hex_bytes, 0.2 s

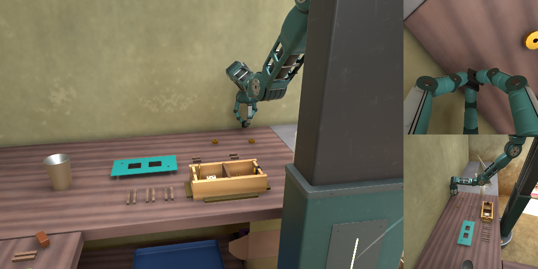R 178 479 1260, -2 100 8, -81 3 -59, 14, tips 0 -13 151, 15 9 152, -13 8 152. Base. Camera 534, -1 39 92, 100 3 0

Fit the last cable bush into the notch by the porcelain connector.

8168DB72B8636A7791FFF800800800800800800800800800800800800
